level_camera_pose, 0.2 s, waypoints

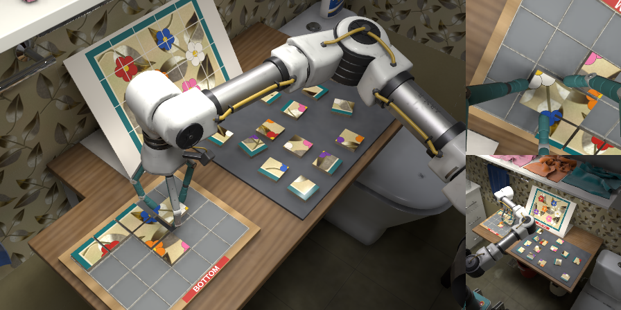R -120 810 588, 0 100 0, -65 0 -76, 54, tips 0 -29 199, 32 18 199, -29 18 199. Base. Camera 859, 1 74 67, 100 -1 0
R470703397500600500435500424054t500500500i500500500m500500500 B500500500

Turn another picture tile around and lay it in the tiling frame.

R470703397500600500435500424039t500502499i493498499m508497499
